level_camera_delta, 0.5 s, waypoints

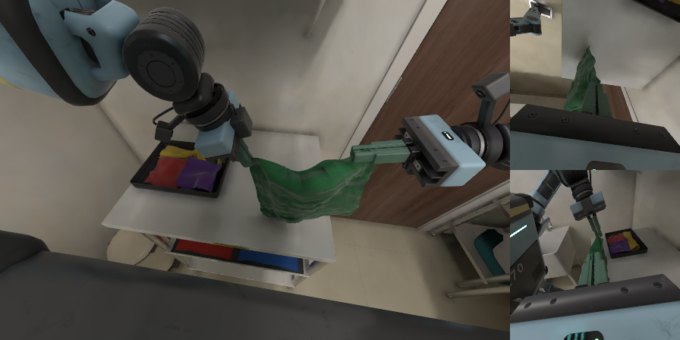R 177 201 206, -97 23 12, 12 -2 99, 2. L -17 254 244, 37 92 13, 6 -16 98, 2. Base. Head 8 50. Camera 517, 0 76 65, 100 0 0

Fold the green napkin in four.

R515516495501504520499 L495476491505503522499 B500500500
